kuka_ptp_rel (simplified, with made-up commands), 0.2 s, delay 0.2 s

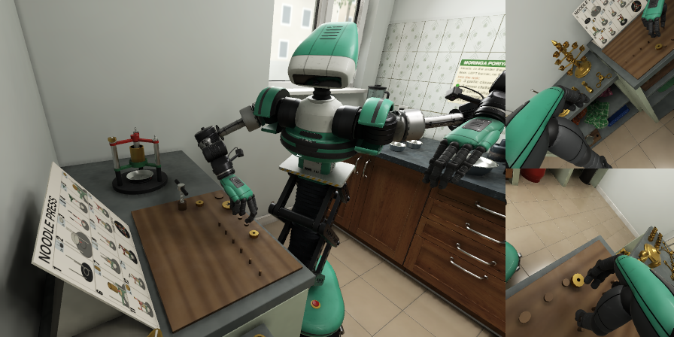R joints 58 45 -54 109 86 -73 -37, 439 -67 78, 0 -1 -100, 3 100 -1, 42, tips 15 19 124, 23 75 125, 6 76 125, -10 40 66, -21 39 59. L joints 79 123 -48 121 128 -72 -25, 322 411 321, 1 0 -100, -87 50 -1, 96, tips 15 12 123, 21 -106 124, 4 -106 125, -13 -107 122, -28 -104 102. Torso joints 231. Base. Camera 1003 339 539, -77 -51 -39, -57 82 5

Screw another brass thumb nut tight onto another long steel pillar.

R: PTP_REL {A1 0.27, A2 -2.46, A3 -1.32, A4 -2.13, A5 -0.25, A6 -0.66, A7 -2.52}
R: GRIP(41.8)
L: PTP_REL {A1 0.03, A2 0.04, A3 0.03, A4 0.06, A5 0.02, A6 -0.01, A7 0.03}
